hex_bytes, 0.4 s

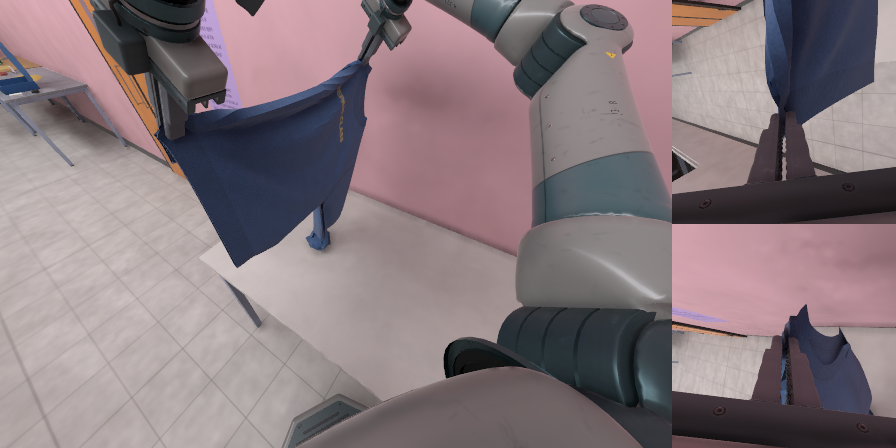R 85 141 842, -27 70 66, 63 65 -43, 6. L -248 140 340, -53 76 37, 63 64 -43, 5. Base. Head -24 46. Camera 1583, 0 72 69, 100 0 0

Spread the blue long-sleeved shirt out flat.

7FD7FD805800800800F19805804806800800800FFF7F47FA7FF800800
